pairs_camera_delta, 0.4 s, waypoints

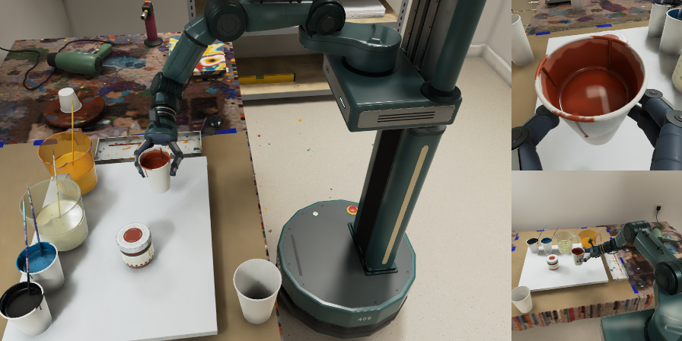R -227 0 1012, -2 91 -41, -100 -1 1, 53, tips 0 -36 122, 10 33 123, -10 31 123. Camera 1624, 1 -72 -69

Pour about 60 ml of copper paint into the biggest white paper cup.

position x=+71 y=+39 z=-67 rotation rx=-0.2 ry=-9.5 rz=-9.2 grip=-15 thumb thumb_x=+0 thumb_y=+6 thumb_z=+0 index index_x=+0 index_y=-4 index_z=+0 middle middle_x=+0 middle_y=-5 middle_z=+0
